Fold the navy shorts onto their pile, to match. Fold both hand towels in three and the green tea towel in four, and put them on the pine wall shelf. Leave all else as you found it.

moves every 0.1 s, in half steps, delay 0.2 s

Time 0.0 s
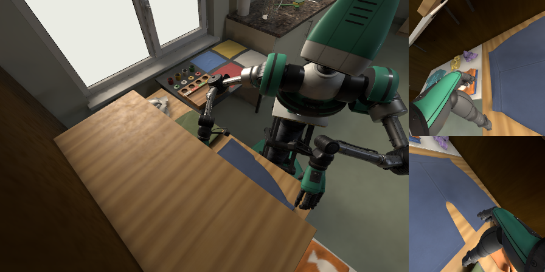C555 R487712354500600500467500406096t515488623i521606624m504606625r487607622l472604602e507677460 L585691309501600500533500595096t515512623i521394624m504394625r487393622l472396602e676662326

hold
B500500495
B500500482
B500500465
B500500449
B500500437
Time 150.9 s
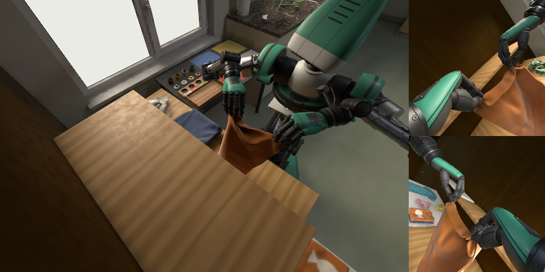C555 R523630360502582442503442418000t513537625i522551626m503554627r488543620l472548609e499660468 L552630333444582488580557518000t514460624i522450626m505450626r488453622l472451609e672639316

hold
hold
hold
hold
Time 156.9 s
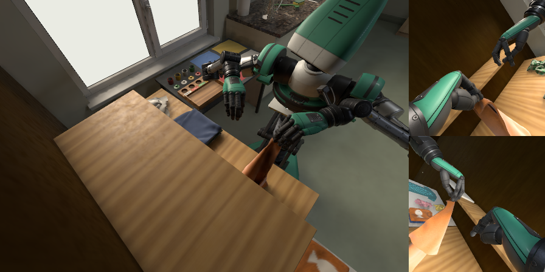C555 R523630360502582442503442418000t512568611i521543623m504583625r488583622l473585609e499660468 L552630333444582488580557518000t512452622i521455624m505448627r488453622l472451609e672639316

hold
hold
hold
hold
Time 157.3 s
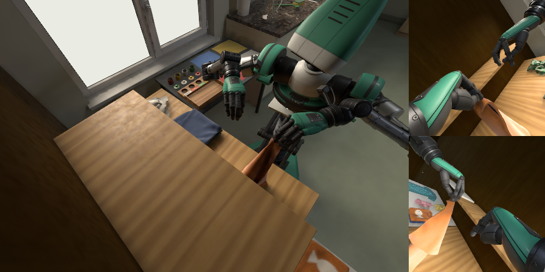C555 R523630360502582442503442418000t512568611i521543623m504583625r488583622l473585609e499660468 L552630333444582488580557518000t512452622i521455624m505448627r488453622l472451609e672639316

hold
hold
hold
hold
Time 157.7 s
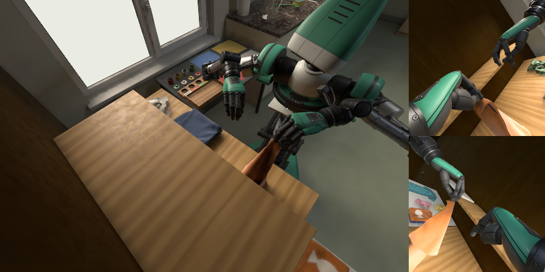C555 R523630360502582442503442418000t512568611i521543623m504583625r488583622l473585609e499660468 L552630333444582488580557518000t512452622i521455624m505448627r488453622l472451609e672639316

hold
hold
hold
hold
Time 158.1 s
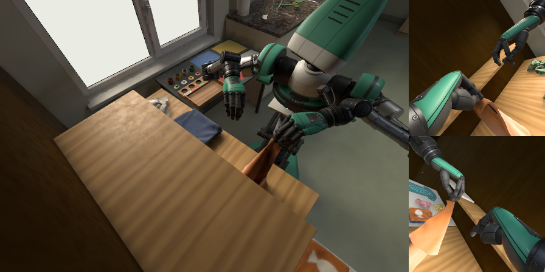C555 R523630360502582442503442418000t512568611i521543623m504583625r488583622l473585609e499660468 L552630333444582488580557518000t512452622i521455624m505448627r488453622l472451609e672639316

hold
hold
hold
hold
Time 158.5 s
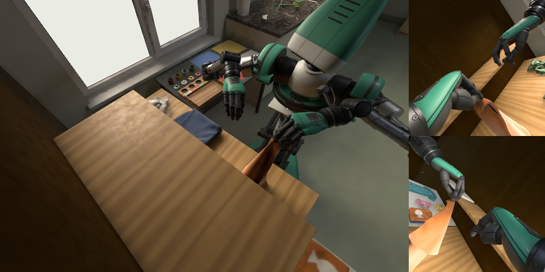C555 R523630360502582442503442418000t512568611i521543623m504583625r488583622l473585609e499660468 L552630333444582488580557518000t512452622i521455624m505448627r488453622l472451609e672639316

hold
hold
hold
hold
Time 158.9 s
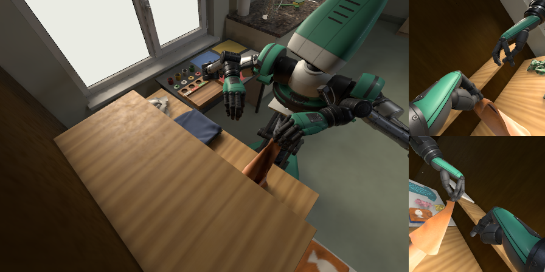C555 R523630360502582442503442418000t512568611i521542623m504583625r488583622l473585609e499660468 L552630333444582488580557518000t512452622i521455624m505448627r488453622l472451609e672639316

hold
hold
Rt506498501i499499498m500481500r500481500l499485501
Rt500460512i502524503m500486500r500486500l499488501
Rt500453512i502532504m500495500r500495499l500495500
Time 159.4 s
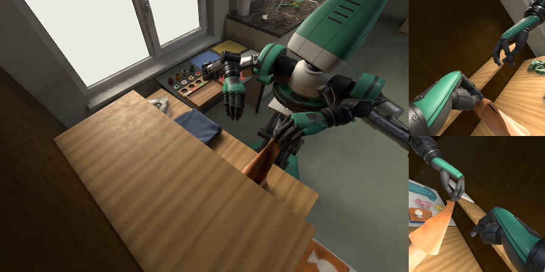C555 R523630360502582442503442418000t512567611i521543623m504580625r488580622l472582609e499660468 L552630333444582488580557518000t512452622i521455624m505448627r488453622l472451609e672639316

Rt501449511i504539506m500510500r500510499l501508499
Rt503465503i500527501m500516500r500513500l501514499
Rt502481501i499515499r500512500
Rt502492500l500506500
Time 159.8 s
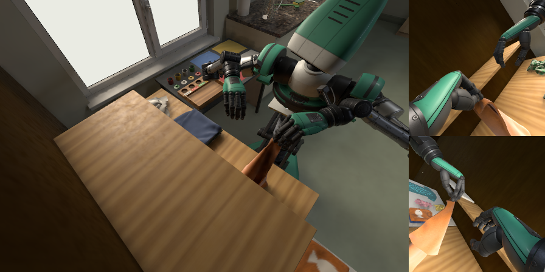C555 R523630360502582442503442418049t512516624i523579627m504579626r488579621l473582609e499660468 L552630333444582488580557518000t512452622i521455624m505448627r488453622l472451609e672639316

hold
Ri499500500
Rt501500501
hold
hold
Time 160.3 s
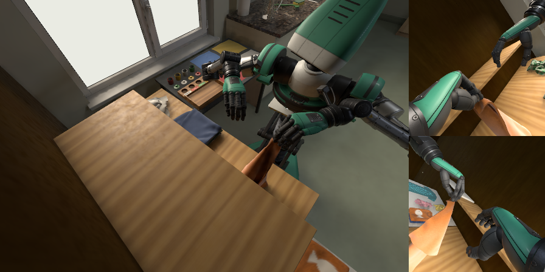C555 R523630360502582442503442418063t515508625i521586626m504586625r488586621l473588609e499660468 L552630333444582488580557518000t512452622i521455624m505448627r488453622l472451609e672639316

hold
hold
hold
hold
hold
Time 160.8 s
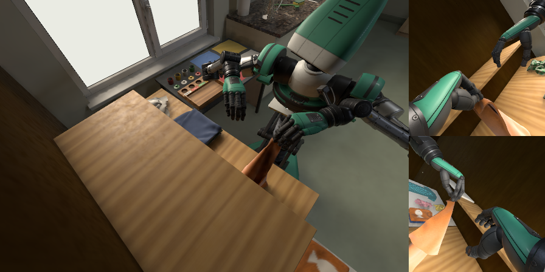C555 R523630360502582442503442418063t515508625i521586626m504586625r488586621l473588609e499660468 L552630333444582488580557518000t512452622i521455624m505448627r488453622l472451609e672639316

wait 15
R504508501503496503500
R506520502504494506500
R512534502507490511500
R516546504508486514500
R522554504510482519500
R527560502513480522500
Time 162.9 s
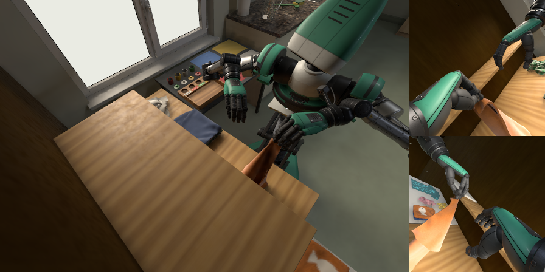C555 R525636360500584446512446417063t515508625i521586626m504586625r488586621l473588609e499662469 L552630333444582488580557518000t512452622i521455624m505448627r488453622l472451609e672639316

R530560500513480522500
R530558499513480522500
R530554499513480522500
R532550499513480522500
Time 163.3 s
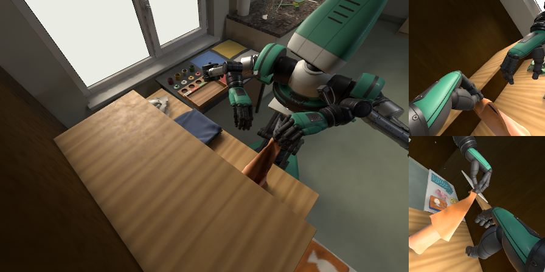C555 R530649361494588453531457415063t515508625i521586626m504586625r488586621l473588609e499664469 L552630333444582488580557518000t512452622i521455624m505448627r488453622l472451609e672639316

R533548497511480521500
R536544496511480523500
R537542497508482524500
R540542496503484527500
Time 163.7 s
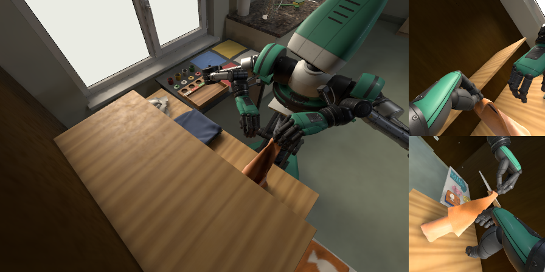C555 R536658360487590459547469417063t515508625i521586626m504586625r488586621l473588609e499665464 L552630333444582488580557518000t512452622i521455624m505448627r488453622l472451609e672639316

R545542493500486530500
R548540490498486529500
R549538488498486529500
R549534488498486527500
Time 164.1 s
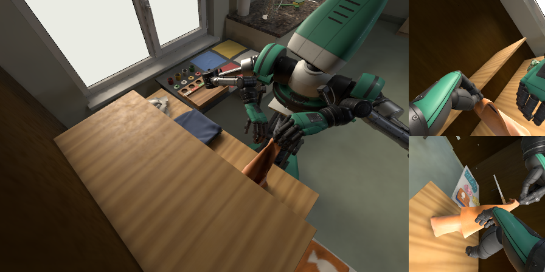C555 R545668359472586458562483423063t515508625i521586626m504586625r488586621l473588609e500668458 L552630333444582488580557518000t512452622i521455624m505447627r488453622l472451609e672639316

R547528488500486528500
R544524486498486529500
R538520484492490527500
R536514484486496525500
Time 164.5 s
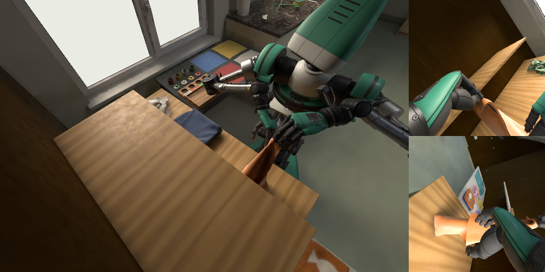C555 R554674356459579454571496430063t515508625i521586626m504586625r488586621l473588609e501670448 L552630333444582488580557518000t512452622i521455624m505447627r488453622l472451609e672639316

R534510483481498523500
R534508483477498521500
R532510482475500521500
R530508481475500521500
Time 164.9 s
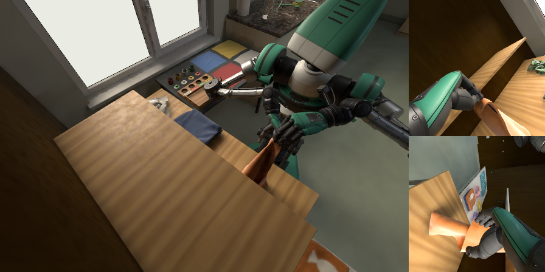C555 R560676352449567446573501432063t515508625i521586626m504586625r488586621l473588609e504673441 L552630333444582488580557518000t512452622i521455624m505447627r488453622l472451609e672639316

R526510482475500522500
R518510485476500523500
R509510486478500519500e505510498
R499508485481500516500
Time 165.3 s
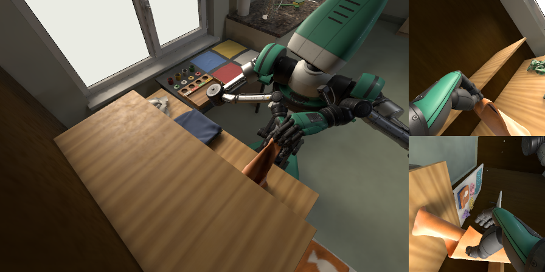C555 R566678348440548436573500432063t515508625i521586626m504586625r488586621l473588609e508677436 L552630333444582488580557518000t512452622i521455624m505447627r488453622l472451609e672639316

R493508485484500513500
R492506486490500509500
hold
hold
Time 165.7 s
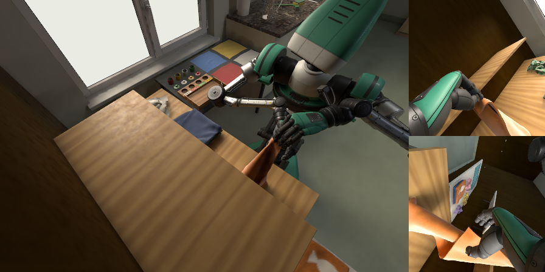C555 R565679345435533431573500432063t515508625i521586626m504586625r488586621l473588609e508678437 L552630333444582488580557518000t512452622i521455624m505447627r488453622l472451609e672639316

R500500500499500502500
hold
hold
R498502499
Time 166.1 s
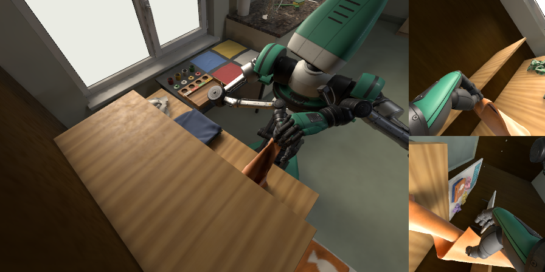C555 R565679344435531431573500432063t515508625i521586626m504586625r488586621l473588609e508678437 L552630333444582488580557518000t512452622i521455624m505447627r488453622l472451609e672639316

R497502497
R493506491
R492508488
R489510485499498497500
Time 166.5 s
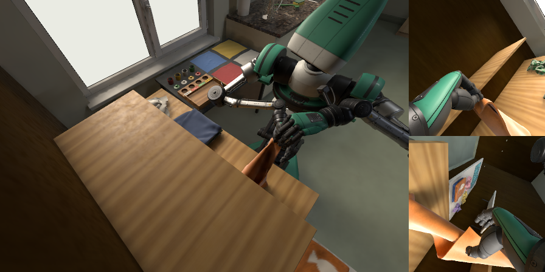C555 R565679344435531431573500432063t515508625i521586626m504586625r488586621l473588609e508678437 L552630333444582488580557518000t512452622i521455624m505447627r488453622l472451609e672639316

R487510484
R487510484
R490508486
R493506489
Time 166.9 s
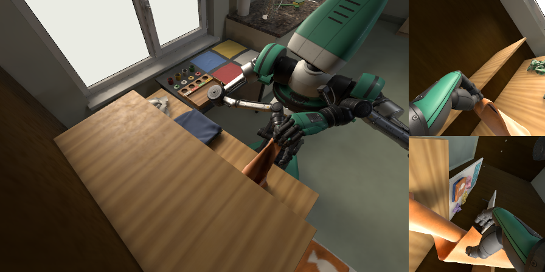C555 R562682341436531430574499432063t515508625i521586626m504586625r488586621l473588609e507678439 L552630333444582488580557518000t512452622i521455624m505447627r488453622l472451609e672639316

R495504492
hold
hold
hold
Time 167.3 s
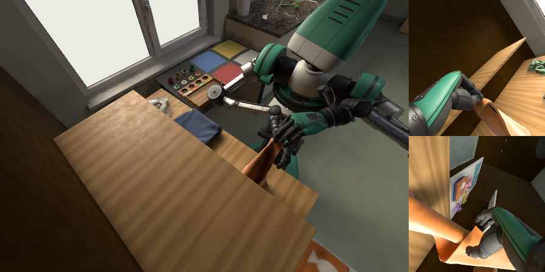C555 R561683338436531430574499432063t515508625i521586626m504586625r488586621l473588609e507679439 L552630333444582488580557518000t512452622i521455624m505447627r488453622l472451609e672639316

Rt500503500i500497500m500495500r500495500l500496500
hold
Rt500503500m500495500r500495500l500496500
Rt500503500i500496500m500495500r500495500l500496500
Rt500503500m500495500r500495500l500496500
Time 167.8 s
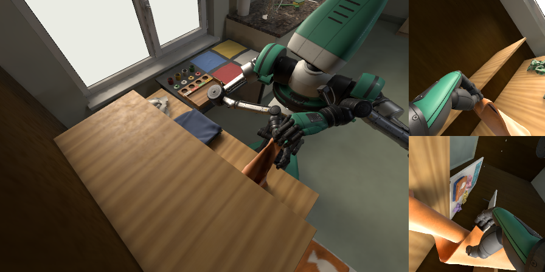C555 R561683338436531430574499432058t515510625i521583626m504582625r488582621l473584609e507678439 L552630333444582488580557518000t512452622i521455624m505447627r488453622l472451609e672639316

Rt500504500i500496500m500495500r500495500l500496500
Rt500504500i500495500m500495500r500495500l499496500
Rt500504500i500494500m500495500r500495500l499496500
Rt500505500i500494500m500495500r500495500l500496500
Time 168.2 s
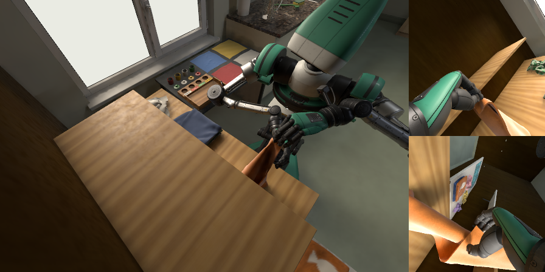C555 R561683338436531430574499432049t515514625i521579626m504576625r488576621l473580609e507678439 L552630333444582488580557518000t512452622i521455624m505447627r488453622l472451609e672639316

Rt500505500i500493500m500495500r500495500l500496500
Rt500505500i500493500m500495500r500495500l500496500
Rt500505500i500493500m500495500r500495500l500496500
Rt500506500i500493500m500495500r500495500l500495500
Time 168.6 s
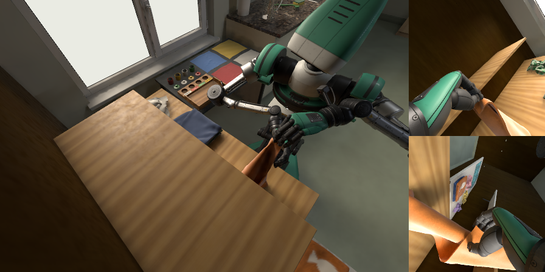C555 R561683338436531430574499432037t515519625i521571626m504570625r488570621l472575609e507678439 L552630333444582488580557518000t512452622i521455624m505447627r488453622l472451609e672639316

Rt499506500i500493500m500495500r500495500l500495500
Rt499506500i500493500m500495500r500495500l500495500
Rt500506500i500493500m500495500r500495500l500495500
Rt500506500i500493500m500495500r500495500l500494500
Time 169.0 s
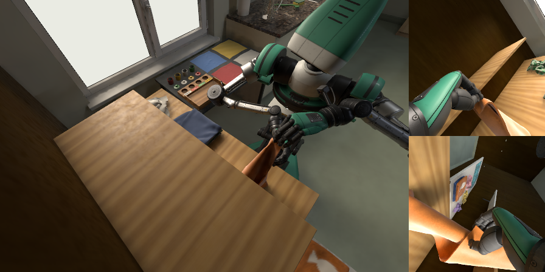C555 R561683338436531430574499432023t515526625i521563626m504564625r488564622l472569609e507678439 L552630333444582488580557518000t512452622i521455624m505447627r488453622l472451609e672639316

Rt500506500i500492500m500495500r500495500l500494500
Rt500506500i500492499m500495500r500495500l500494500
Rt500506500i500491498m500495500r500495500l500494500
Rt500507500m500494500r500495500l500494500
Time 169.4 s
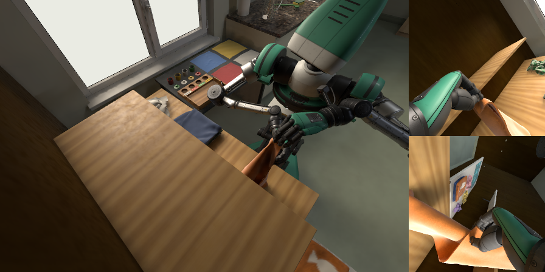C555 R561683338436531430574499432009t515532625i521555627m504557626r488558622l472562609e507678439 L552630333444582488580557518000t512452622i521455624m505447627r488453622l472451609e672639316

Rt500507500m500494500r500495500l500494500
Rt500509499m500494500r500495500l500494500
Rt500507498i499497499m500499499r500494500l500493500
Rt502524491i498487495m500495497r500496500
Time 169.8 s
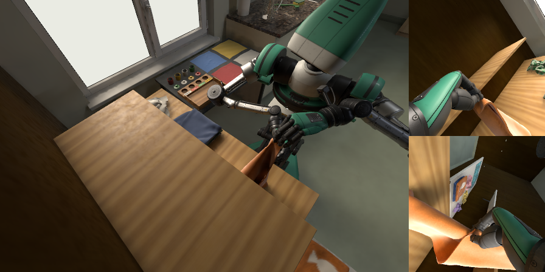C555 R561683338436531430574499432000t515536626i522551626m504551626r488552622l472555610e507678439 L552630333444582488580557518000t512452622i521455624m505447627r488453622l472451609e672639316

Rt505539481i497478490m501490494
Rt507549470i497472485m501487492
hold
Rt507547471
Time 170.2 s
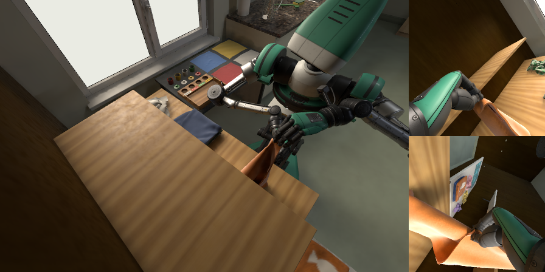C555 R561683338436531430574499432000t515538625i521549625m505551626r488547622l472549610e507678439 L552630333444582488580557518000t512452622i521455624m505447627r488453622l472451609e672639316

hold
hold
hold
hold
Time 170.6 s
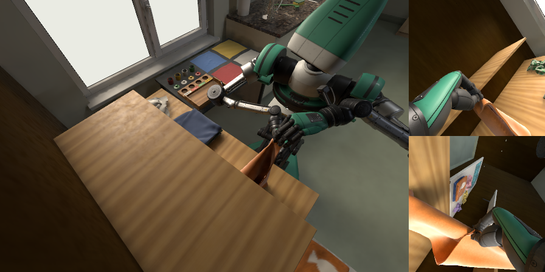C555 R561683338436531430574499432000t515539625i521549625m505551625r488547622l472549610e507678439 L552630333444582488580557518000t512452622i521455624m505447627r488453622l472451609e672639316

hold
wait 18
R493498508504498501500
R484494515509496504500
R471488526515494506500
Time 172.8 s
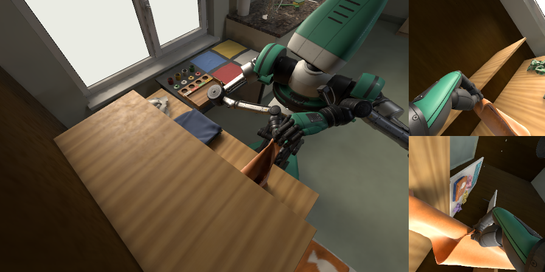C555 R560683339436532430574500433000t515540625i521549625m505551625r488547622l472549610e507678440 L552630333444582488580557518000t512452622i521455624m505447627r488453622l472451609e672639316

R464484533519492507500 L500498500
R457480540524492509500 L502496501
R454474543528490511500
R452470542528488511500 L502496501
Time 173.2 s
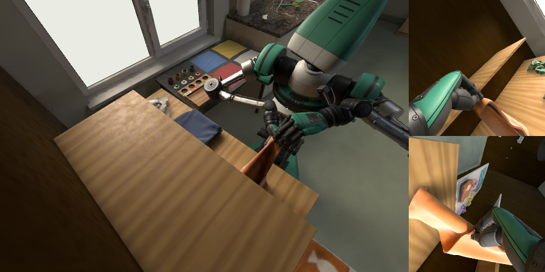C555 R553680345438537431577512437000t515540625i521549625m505551625r488547622l472549610e501669447 L552630333444582488580557518000t512452622i521455624m505447627r488453622l472451609e672639316

R453468540528488511500
R454466536530488511500e483432545 L503496499
R455462534531486509500 L503496499
R454456532529486509500 L504494500500498500500
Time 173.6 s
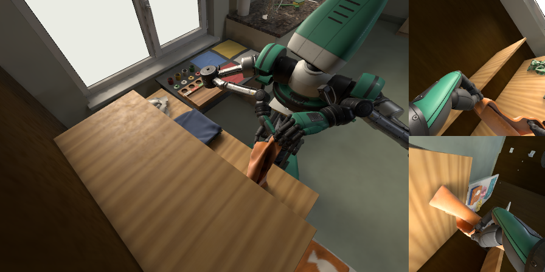C555 R544674353440546434580530448000t515540625i521549625m505551625r488547622l472549610e497656457 L553629333444582488580557518000t512452622i521455624m505447627r488453622l472451609e672639316

R453452529529486509500 L504494501
R453448527529484509500 L504494501498498499500
R455444524529484509500 L504496501500498500500
R458440521527484508500 L506494502500498500500
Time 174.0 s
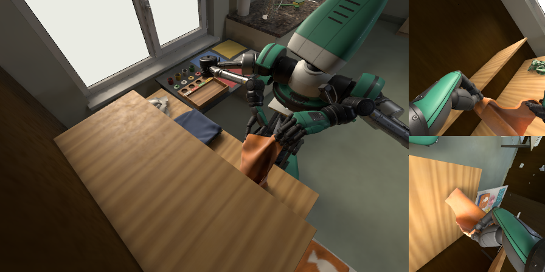C555 R533663361444556438583545466000t515540625i521549625m505550625r488547622l472549610e496646463 L554628332444582487580557518000t512452622i521455624m505447627r488453622l472451609e673638317

R461438518527484508500 L506494500500498500500
R467438515527482508500 L506494500500496500500
R470438512527482508500 L504496501501496498500
R473436509524482509500 L504496501501496498500
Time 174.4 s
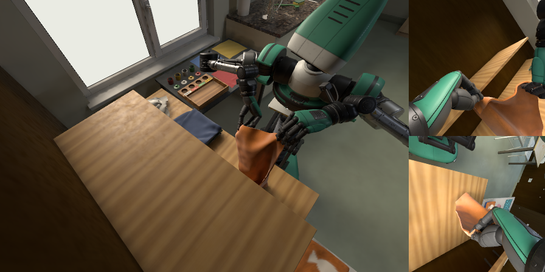C555 R526651365449564442583553485000t515540625i521549625m505550625r488547622l472549610e496640461 L555627332445582486579557520000t512452622i521455624m505447627r488453622l472451609e673638317

R476434508524482509500 L504496501501496498500
R478430509522482508500e508458456 L506496500501496498500
R478430507522482508500e511452459 L506494502501496496500
R483434504521484508500 L504496501
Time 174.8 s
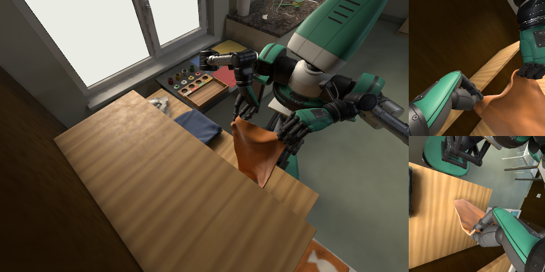C555 R522640366452569446581558502000t515541625i521549625m505550625r488547622l472549610e497634453 L555627333446583485580556522000t512452622i521455624m505447627r488453622l472451609e672637317

R489440502517486506500e515454465 L504494501501498498500e500496500
R494458500513488505500e514460475 L504500500501498498500e500498500
R494468498509492504500e513466483
R496482499506496502500e508480490
